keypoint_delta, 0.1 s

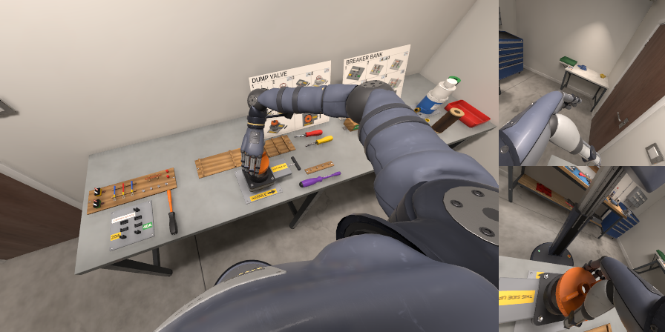R 28 593 400, 0 100 0, -15 0 -99, 93, tips 15 -8 124, 20 101 126, 4 100 126, -13 96 122, -27 95 107. L -506 151 99, -65 54 53, 63 0 78, 96, tips 15 12 123, 21 -106 124, 4 -106 125, -13 -107 122, -28 -104 102. Base. Head -22 57. Camera 1614, 0 84 54, 100 0 0

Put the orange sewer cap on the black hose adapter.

R500500500498500485502500514t499528503i500483502m500490499r500496500l499501499 L500500500500500500500500500 B500500500 E501499
